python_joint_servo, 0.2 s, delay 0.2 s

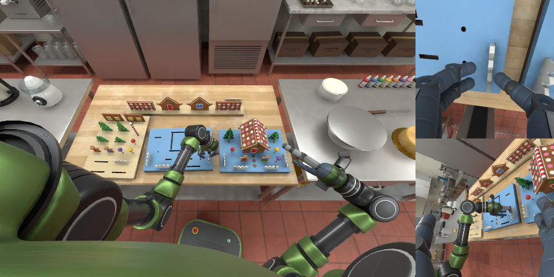R joints 38 -12 129 112 -101 92, 416 -192 1268, 57 74 -36, 22 -56 -80, 126, tips 0 -75 146, 12 74 147, -12 74 147. L joints -7 3 89 33 -80 109, 498 126 923, -1 9 -100, 25 -96 -9, 23, tips 0 21 145, 12 -19 146, -12 -20 147. Torso joints 805. Base. Camera 98 17 1795, 50 13 -86, 26 -97 0
right.servo_j([0.667, -0.202, 2.244, 1.953, -1.770, 1.605])
right.gripper.move(0.126)
right.move_thumb(0.000, -0.075, 0.146)
right.move_index(0.012, 0.074, 0.147)
right.move_middle(-0.012, 0.074, 0.147)
left.servo_j([-0.114, 0.058, 1.558, 0.572, -1.389, 1.894])
left.gripper.move(0.023)
left.move_thumb(0.000, 0.021, 0.145)
left.move_index(0.012, -0.019, 0.146)
left.move_middle(-0.012, -0.020, 0.147)
torso.move(0.805)
base.move(0.000, 0.000, 0.000)

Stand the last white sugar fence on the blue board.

left.servo_j([0.069, -0.002, 1.712, 0.530, -1.714, 1.498])
left.move_index(0.012, -0.020, 0.146)
left.move_middle(-0.012, -0.020, 0.146)
